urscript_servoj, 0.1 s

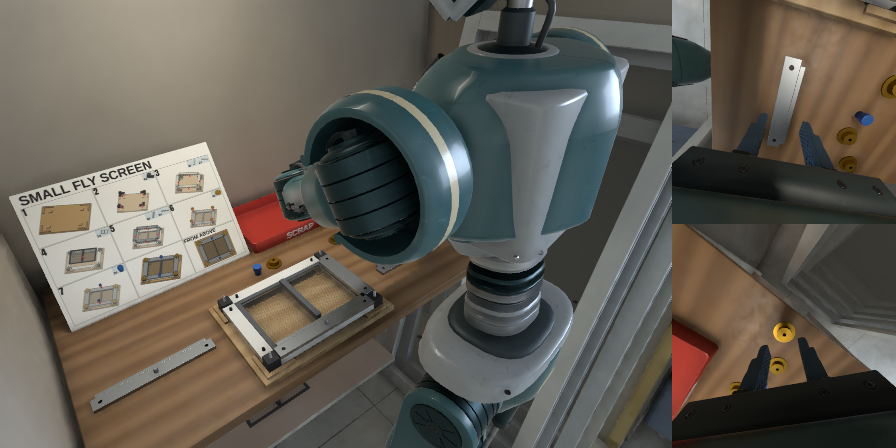R joints 85 52 -116 94 -96 61 -90, 456 -298 892, 0 0 -100, -73 -69 0, 39. L joints 60 -17 -95 74 -118 87 -3, 298 -180 891, 0 1 -100, 99 -13 0, 45. Torso joints 498. Base. Camera -208 524 1479, 61 -58 -54, -71 -71 -4
servoj([1.4862, 0.9120, -2.0191, 1.6347, -1.6676, 1.0583, -1.5657]) # right
rq_move(165) # right
servoj([1.0512, -0.3013, -1.6657, 1.2987, -2.0656, 1.5128, -0.0566]) # left
rq_move(151) # left
set_torso([0.498])
set_base([0.000, 0.000, 0.0000])

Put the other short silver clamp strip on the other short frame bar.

servoj([1.0295, -0.3049, -1.6877, 1.2674, -2.0803, 1.4820, -0.0693]) # left
